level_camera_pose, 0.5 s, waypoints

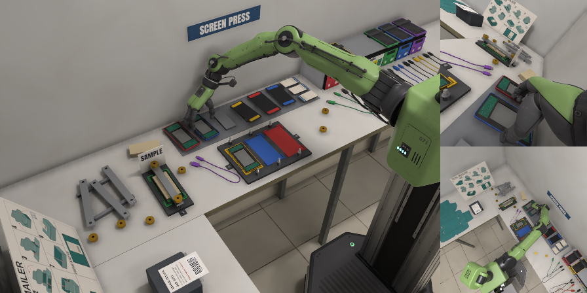R -74 1081 1238, 4 100 -4, -80 1 -60, 75, tips 15 2 125, 24 92 126, 6 91 126, -10 40 66. Base. Camera 1128, 0 70 71, 100 1 0
R481770560504600496420501440075t500500500i500500500m500500500r500500500 B500500500

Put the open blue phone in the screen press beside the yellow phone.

R482776560500600500420500440075m500499500r500500499
